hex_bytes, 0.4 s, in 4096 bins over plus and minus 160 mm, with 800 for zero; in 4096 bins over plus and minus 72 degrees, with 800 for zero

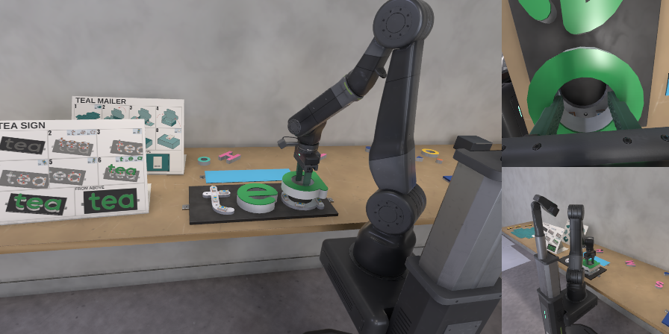R 210 507 935, 0 100 0, -18 0 98, 59. Base. Camera 586, 3 44 90, 100 -6 0

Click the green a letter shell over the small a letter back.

8067E19378008008003B4800800800
